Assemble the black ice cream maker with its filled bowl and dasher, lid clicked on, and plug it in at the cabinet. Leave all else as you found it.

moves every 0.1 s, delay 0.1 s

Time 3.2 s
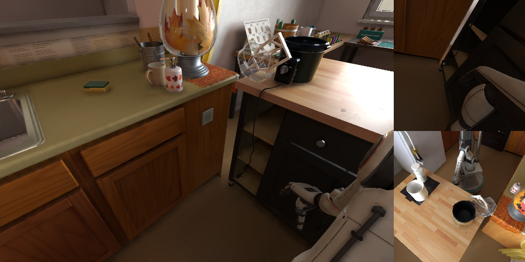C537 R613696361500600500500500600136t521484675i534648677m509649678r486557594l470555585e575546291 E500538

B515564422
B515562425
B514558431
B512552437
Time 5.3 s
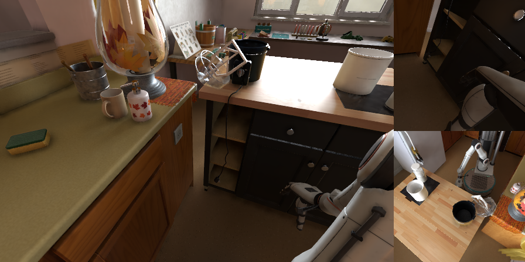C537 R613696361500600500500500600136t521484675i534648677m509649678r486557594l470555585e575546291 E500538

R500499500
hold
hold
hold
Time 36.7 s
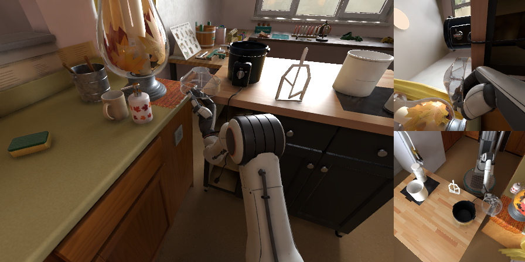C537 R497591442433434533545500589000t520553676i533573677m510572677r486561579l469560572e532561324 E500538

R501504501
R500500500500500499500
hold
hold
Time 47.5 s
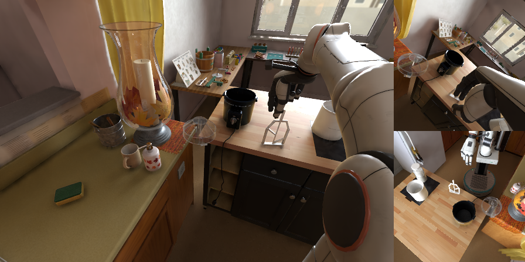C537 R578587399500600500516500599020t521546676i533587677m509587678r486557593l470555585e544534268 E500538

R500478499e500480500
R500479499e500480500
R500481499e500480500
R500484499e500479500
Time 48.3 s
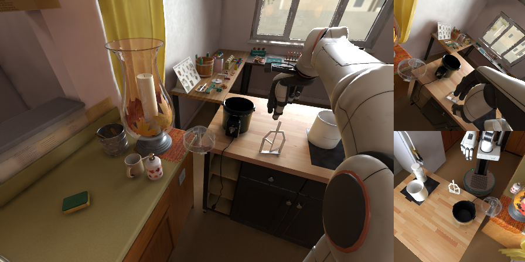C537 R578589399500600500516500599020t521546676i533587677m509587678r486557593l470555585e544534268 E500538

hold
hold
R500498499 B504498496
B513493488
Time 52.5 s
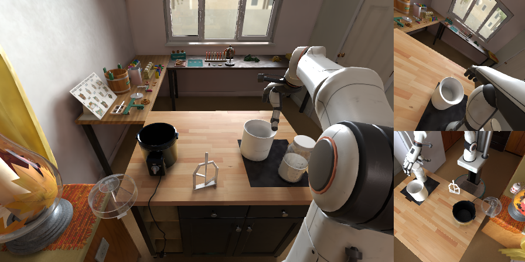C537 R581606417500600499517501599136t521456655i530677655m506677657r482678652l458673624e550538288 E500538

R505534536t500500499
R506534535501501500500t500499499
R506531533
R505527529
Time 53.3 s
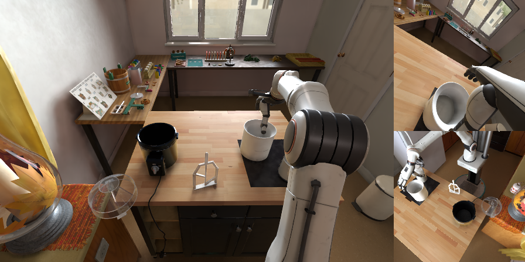C537 R584630442499600498518502598136t521456654i530677656m506677657r482678652l458673624e556550311 E500538

hold
hold
hold
R503509501t500502504i500498503m500498503r500498502l501498502
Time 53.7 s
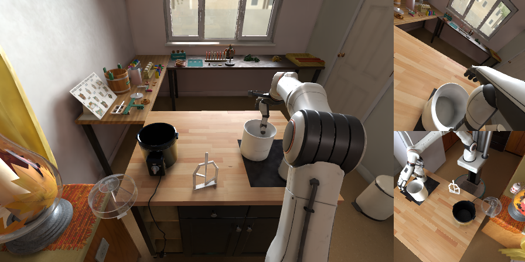C537 R584630443500600499518501598136t521456654i530677656m506677657r482678652l458673624e556550311 E500538

R505518502t500504502i500498501m500499500
R504523501t500501502i500498502m500499502l500499501
R501521500501501500500t500500502m500499501r500499501l500500501
R500520499t500499502
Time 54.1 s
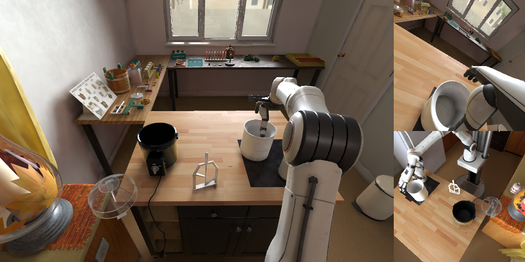C537 R586637443500600499518501598136t521458657i530675657m506676658r482676654l458671626e557552313 E500538

R499518499t500499500
R499510499
R500503498
hold
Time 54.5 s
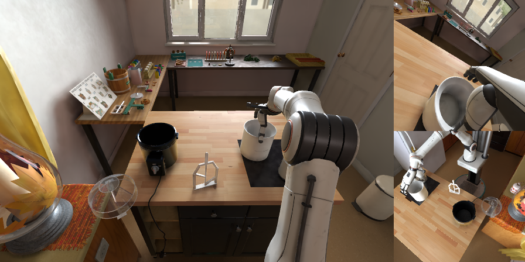C537 R586645444500600500519500598136t521457658i530674658m506675659r482675654l459670627e557553314 E500538

Rt500502503i500497503m500497503r500497503l501496504
Rt500510506i500491507m500492507r500492507l501491509
Rt500513508i500487510m500488510r500488510l501487511
Ri500487510m500488510r500488510l501487510
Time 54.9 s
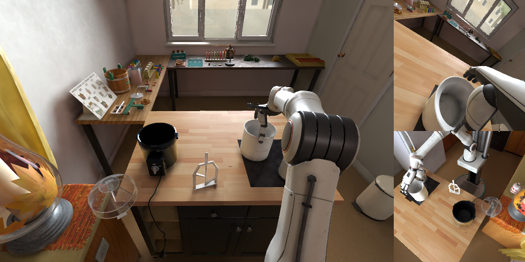C537 R586645443500600500519500598136t521460661i529671661m506672662r483672657l460665632e557553314 E500538

Rt500506504i500489509m500488509r500488509l500489508
Rt500496500i500492506m500492505r500492505l500498501
R499499499t500495497i500498499m500501498r500497501
Rt500496497l500503498
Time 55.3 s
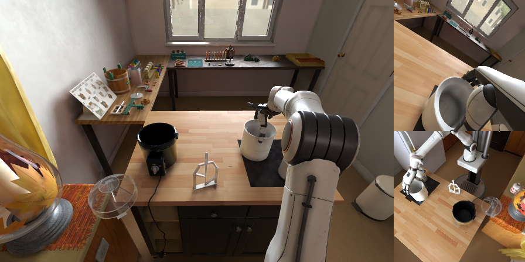C537 R586644444500600501519499598136t521468667i530660672m506658674r483657669l460652642e557553314 E500538

Rt500505501i500490504m500494502r500499501l500499501
Rt500512504r500493504l500493505
Rt500512504i500489505m500492504r500492504l500493505
R500499497t500509503m500495502
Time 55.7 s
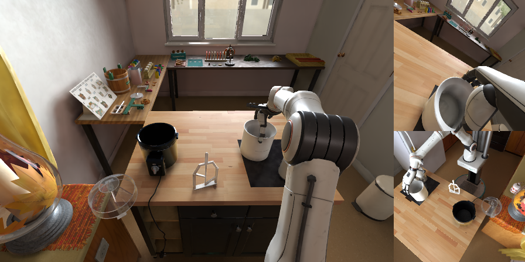C537 R586644444500600500519500598136t521471667i530657672m506656674r483655670l460652643e557553314 E500538

R500492498i500489504m500494502r500499500
R500483499t500508502r500498500
R500476499t499509502i500488504m500493501
R500471500t499511503
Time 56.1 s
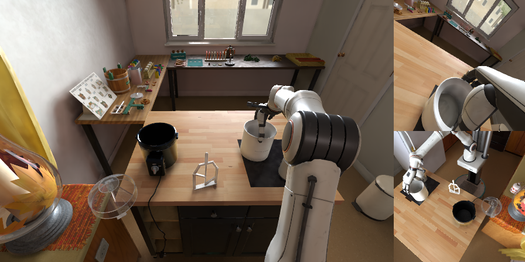C538 R586643443499600500518501598136t522473668i530657673m506656675r482651672l460647646e557552313 E500538

R500476501
R499496498t500508503i500494503m500495502r500501500l500503498
Rt500511504i500495502
Rt500494500i500506498m500503500r500503499
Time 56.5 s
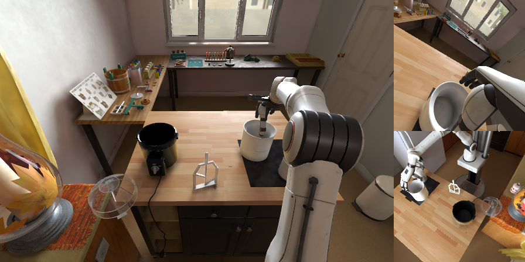C537 R586635444500600500519500598136t521486672i530645677m506648677r482650672l460648645e556552312 E500538

Rt500492500i500508497
Rt500492499i500505499m500503500
R500499499t500498500i500505499m500505498r500504498l500505497
Rt500492495i500510494m500510494r500509495l501506496
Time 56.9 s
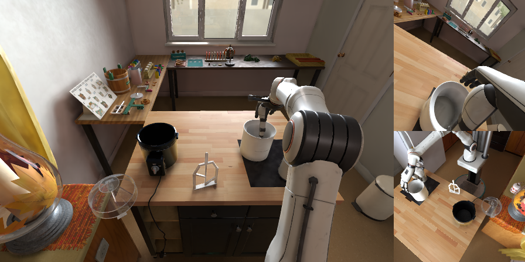C537 R586636444500600500519500598136t521481673i530651675m505652676r482653671l460648645e556551312 E500538

Rt500487492i500518489m500513491r500509493l500512492
Rt505481490i500517487m500515488r500512491l499514489
Rt502488494i500512491m500512491r500508493l499512490
Rt499493495i500505495r500510493
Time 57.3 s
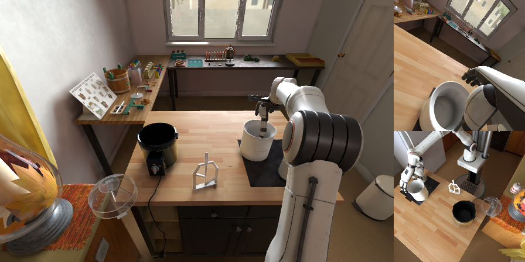C537 R586636444500600500519500598136t523467666i530667665m505665667r482663663l461659638e556552312 E500538

Rt496498498l499506494
R499505498
R498514496
R498520496
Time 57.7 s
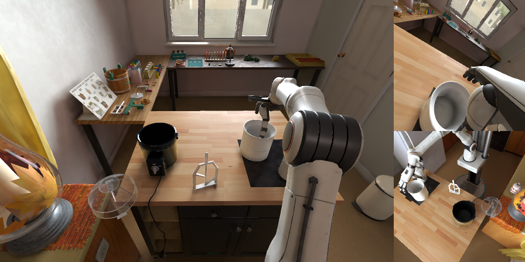C537 R586638443500600500519500598136t521461661i530672660m505672662r482673657l460666631e556552313 E500538

R499520498
R500514499
R500506499
hold
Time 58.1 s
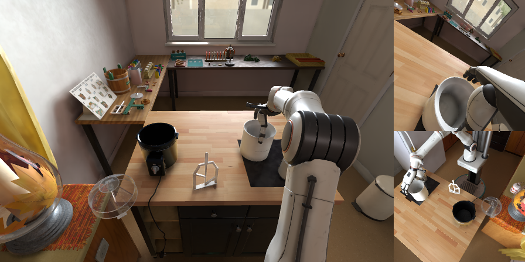C537 R585645443500600500519500598136t521460661i530672660m505672662r482673657l460666631e557552314 E500538

Rm500499500r500499501l500499501
Rt500507503i500494505m500493505r500493505l500492507
Rt500512507i500489510m500488510r500488509l500487510
Rt500512507i500488509m500489509r500488509l500487510
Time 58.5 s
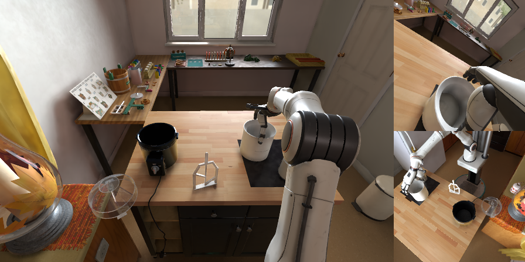C537 R585645443500600500519500598136t521462662i530671662m505670663r482671658l460663634e557552314 E500538

Rt500509506i500487509m500488509r500489508l500489507
Rt501500501i500486508m500487507r500489507l500493504
Rt501492494i500499500m500487505r500488505
Rt501501498i499492502m500500498r500497502l500504498
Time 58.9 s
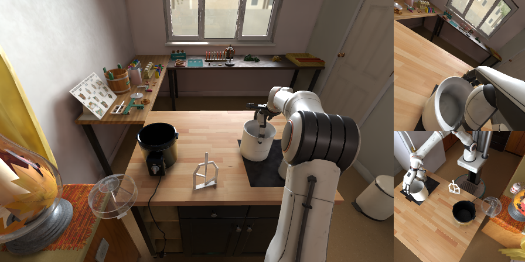C537 R585644443500600500519500598136t521470668i530661672m505656675r482656669l461646646e557552314 E500538

Rt500520506i499488503m500500498
Rt500536511i499482505m501496499
Rt500535510i499480506m501492501
Rt499530506i499477506m501489501r500494501
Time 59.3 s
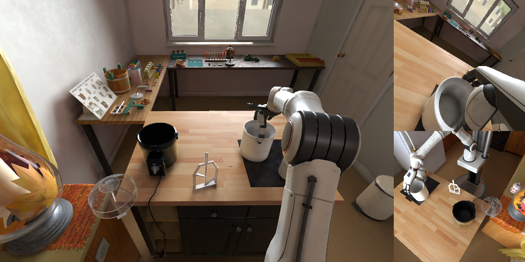C537 R585645443500600500519500598136t522474669i530659671m505656674r482653671l460650644e557552314 E500538

Ri499475507r500491502
Rt498528505
Rt497526505m501487502
hold
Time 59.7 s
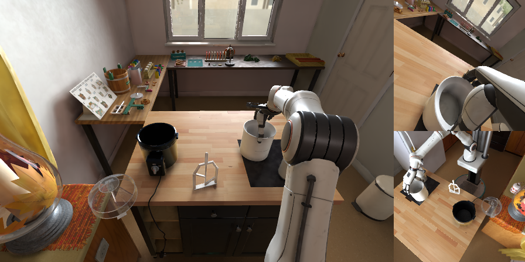C537 R585645443499600499518502598136t523477671i530660671m505657673r482653671l460650644e557553314 E500538

R499499498
R500496498
R500493499
R500489499t496526505r501492502
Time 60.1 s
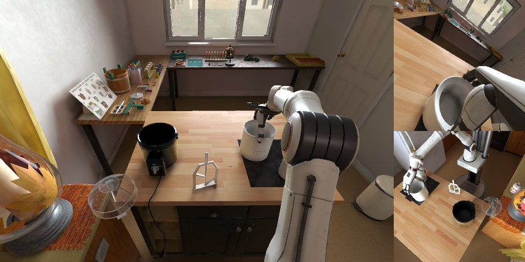C537 R585644443499600498518502598136t523477671i530660671m505657673r482653671l460650644e557553314 E500538

R500485499
R500480500
R500476500t500529506i499476507m500488502r500495501
R500476500
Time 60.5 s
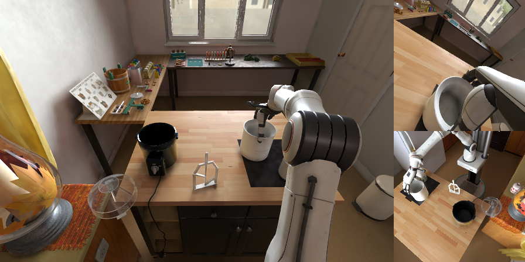C538 R585642442499600499519501598136t522476671i531659671m505657673r482653671l460650644e556552312 E500538

R500475499
hold
R500488499
hold
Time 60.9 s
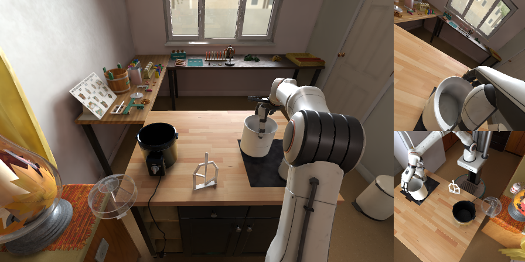C538 R585636442499600500519500598136t524476671i531659671m505656673r482652671l460650644e556551311 E500538

hold
R495486499501499499500
R487477497
R479466496500498499500
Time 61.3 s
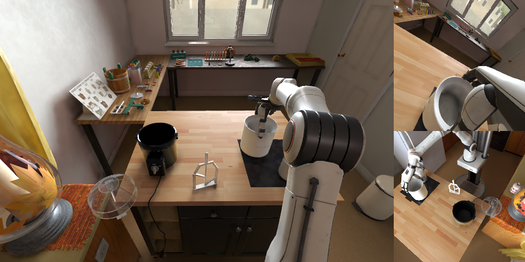C538 R584635442500600500518500598136t524476671i531659671m505656674r482652671l460650644e555550310 E500538

R472459496500498500500
R466455497500497500500
R462454496500497499500
R459459495500496499500
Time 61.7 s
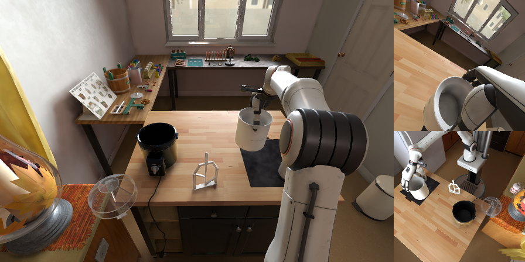C538 R572620441500600500514500599136t524476671i530659671m505656674r482652671l460650644e550546306 E500538

R455462494500496500500
R453466494500495500500
R451470493500495500500
R450472493500495500500
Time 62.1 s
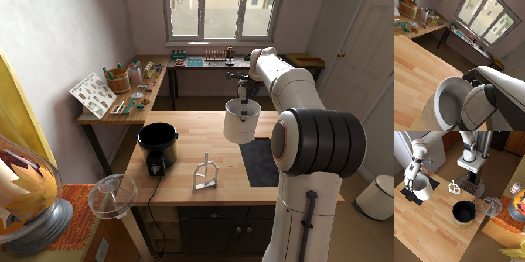C538 R552607440501600500508500600136t524476671i530659671m505656674r482652671l460650644e544544302 E500538

R450474493500495500500
R450476494500495500500
R449478495500494501500
R449480495500494501500
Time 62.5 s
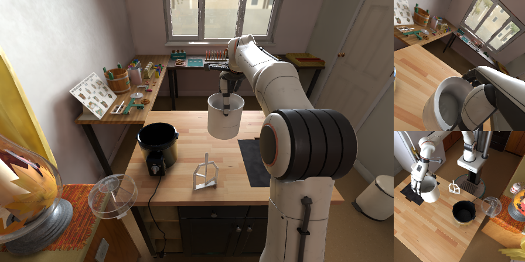C538 R533600438501600500502500600136t525476671i531659671m505656674r482652671l460650644e540543301 E500538

R448483494500495500500
R447485493501495500500
R447487492501495501500
R449489492500495501500
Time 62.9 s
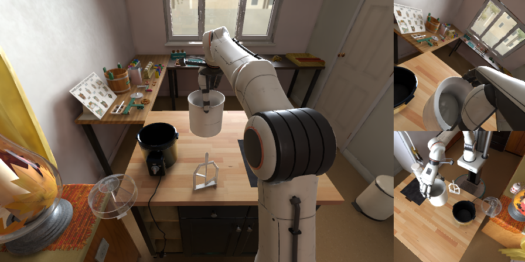C538 R507595435501600500493500600136t525476671i531659671m505656674r482652671l460650644e533544301 E500538

R447491492500494500500
R447493493501494500500
R448494493501495501500
R448493493501495501500
